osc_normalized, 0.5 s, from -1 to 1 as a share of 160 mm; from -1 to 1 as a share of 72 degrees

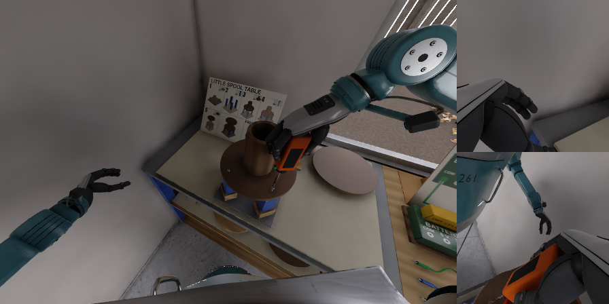R 336 -165 361, -1 5 -100, 7 100 5, 35, tips 14 21 124, 21 71 125, 4 72 126. L 457 344 156, 58 -58 -57, -71 -71 0, 57, tips 15 -11 124, 21 -83 125, 4 -83 125. Base. Head -6 48. Camera 127 -8 621, 66 -7 -74, -10 -99 0

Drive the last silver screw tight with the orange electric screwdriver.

[0.019, -0.005, -0.039, -0.015, -0.012, 0.001, 0.58, 0.000, 0.000, 0.000, 0.000, 0.000, 0.000, 0.000, 0.000, 0.000, 0.000, 0.000, 0.000, 0.000, 0.000, 0.000, -0.19, 0.000, 0.000, 0.000, 0.000, 0.000, 0.000, 0.000, 0.000, 0.000, 0.000, 0.000, 0.000, 0.000, 0.000]
